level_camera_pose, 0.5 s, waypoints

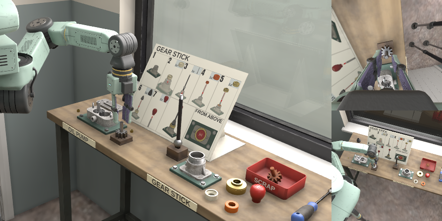R -115 613 1337, -1 100 0, -85 0 -52, 26. Base. Camera 700, 2 40 92, 100 -5 0
R471653584499600500415500448026 B500500500

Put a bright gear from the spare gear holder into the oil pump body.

R471659584
